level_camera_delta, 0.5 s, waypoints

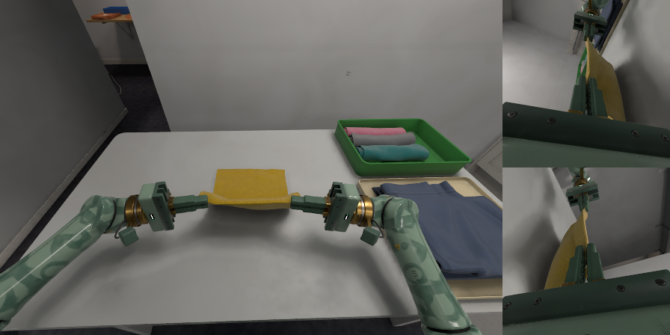R 104 381 266, -98 3 17, -1 -99 16, 5. L -113 381 268, 98 5 19, -2 99 -14, 4. Base. Head 0 45. Camera 523, 0 71 71, 100 0 0

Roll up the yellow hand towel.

R499498503516500501502 L500498503516501500496 B500500500 E499500
